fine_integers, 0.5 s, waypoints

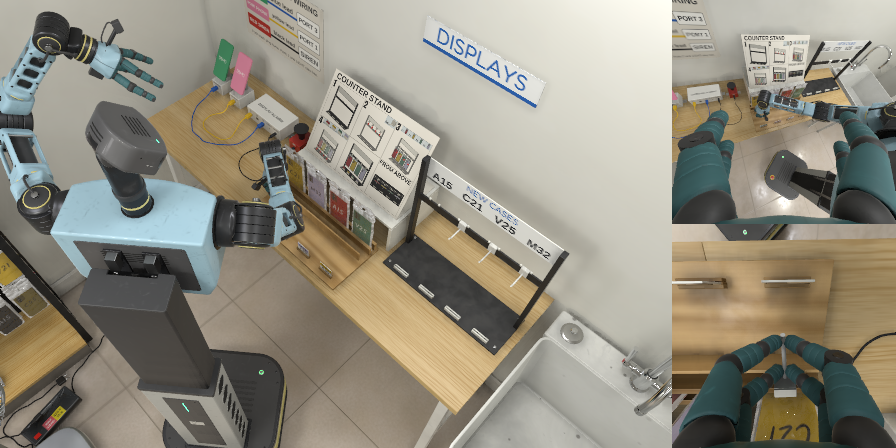R 531 -183 74, 2 -2 -100, 64 77 0, 1, tips 19 -9 131, 19 8 131, -19 9 131, -19 -7 131. L 383 55 687, 22 -71 -67, -85 -48 23, 112, tips 19 66 131, 19 -66 131, -19 -66 131, -19 66 131. Base. Camera -601 -472 1587, 56 4 -83, 9 -100 1
53094,-18276,7400,10666,29287,-121,75,1898,-905,13068,1857,789,13096,-1857,885,13069,-1857,-747,13099,38333,5504,68734,21643,-11267,7575,11170,1857,6610,13104,1857,-6614,13101,-1857,-6614,13101,-1857,6613,13101,0,0,0

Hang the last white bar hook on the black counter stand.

41451,-31999,14791,10084,27704,-1041,0,1903,-546,12923,1857,109,12793,-1857,329,12843,-1857,-126,12804,38277,5382,68752,21660,-11269,7571,11170,1857,6612,13103,1857,-6616,13100,-1857,-6616,13100,-1857,6616,13100,-12,-15,-3
